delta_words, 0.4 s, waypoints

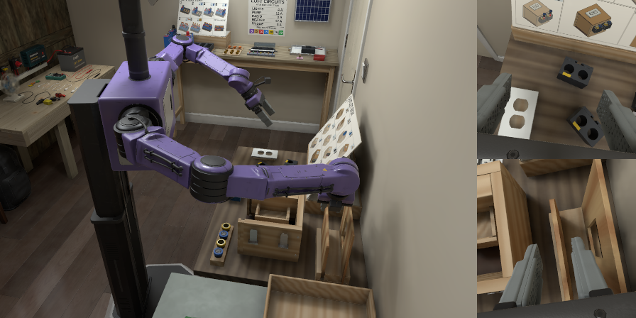R 284 720 873, 9 87 49, 98 0 -18, 34. L 139 698 1427, 63 77 -10, -16 0 -99, 94. Base. Camera 934, 1 54 84, 100 -1 0

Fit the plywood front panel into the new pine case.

R down 72 away 3 tipaway 0 L right 0 B500500500
